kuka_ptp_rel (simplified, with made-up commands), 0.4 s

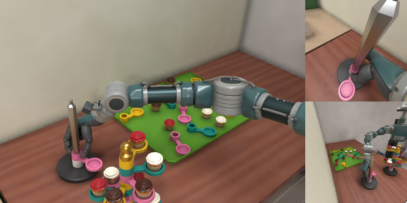R joints 78 38 -78 53 77 -50 44, 765 -253 67, 5 40 -91, 93 -34 -10, 33, tips 15 23 124, 24 71 125, 7 72 125, -10 43 56, -22 41 51. Torso joints 623. Base. Camera 430 473 778, 13 -82 -56, -98 -18 4

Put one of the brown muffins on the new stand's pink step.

PTP_REL {A1 1.09, A2 1.61, A3 0.76, A4 1.36, A5 0.44, A6 -1.81, A7 -0.55}
GRIP(47.3)
SET_thumb({thumb_x 0.0, thumb_y -3.2, thumb_z 0.0})
SET_index({index_x 0.0, index_y 3.2, index_z 0.0})
SET_middle({middle_x 0.0, middle_y 3.2, middle_z 0.0})
SET_ring({ring_x 0.2, ring_y -1.4, ring_z 7.0})
SET_little({little_x 0.6, little_y -1.4, little_z 5.6})
